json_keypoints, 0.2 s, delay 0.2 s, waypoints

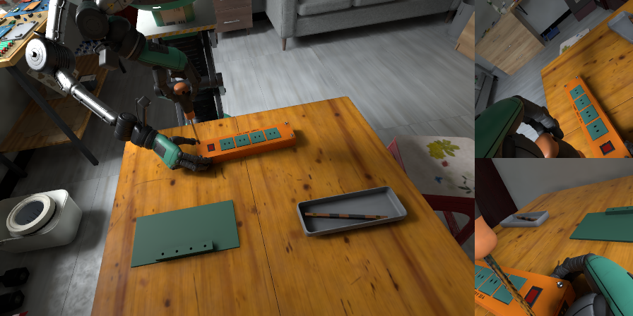R 475 31 705, -24 80 -55, 96 28 -1, 68, tips 15 7 124, 24 91 125, 6 90 125, -10 43 56, -22 42 51. L 457 27 895, -6 2 -100, 13 -99 -3, 24, tips 15 -28 124, 23 -65 125, 6 -67 126, -10 -43 56, -21 -38 54. Base. Camera 969 127 1237, -64 1 -77, 13 99 -10
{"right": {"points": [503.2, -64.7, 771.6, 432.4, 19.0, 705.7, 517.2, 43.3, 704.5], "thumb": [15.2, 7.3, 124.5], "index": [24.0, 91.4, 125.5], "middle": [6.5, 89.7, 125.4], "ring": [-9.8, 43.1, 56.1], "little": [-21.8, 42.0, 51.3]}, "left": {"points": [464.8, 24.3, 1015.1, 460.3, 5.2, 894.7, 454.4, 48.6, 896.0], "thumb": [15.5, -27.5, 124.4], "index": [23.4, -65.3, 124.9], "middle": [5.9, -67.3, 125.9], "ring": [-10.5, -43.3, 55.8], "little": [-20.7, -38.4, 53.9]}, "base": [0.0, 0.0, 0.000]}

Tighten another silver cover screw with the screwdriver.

{"right": {"points": [503.3, -64.4, 771.8, 438.9, 21.0, 705.9, 510.3, 41.6, 704.8], "thumb": [16.9, 36.3, 120.5], "index": [22.8, 75.6, 125.3], "middle": [6.4, 74.5, 123.2], "ring": [-10.0, 42.5, 55.7], "little": [-21.0, 41.0, 52.1]}, "left": {"points": [464.9, 23.8, 1011.0, 458.9, 12.1, 890.9, 455.2, 40.7, 891.7], "thumb": [16.9, -54.4, 115.1], "index": [22.1, -54.5, 121.1], "middle": [5.7, -52.2, 119.9], "ring": [-9.7, -42.5, 56.2], "little": [-19.8, -38.4, 54.0]}, "base": [-0.2, -0.3, 0.000]}
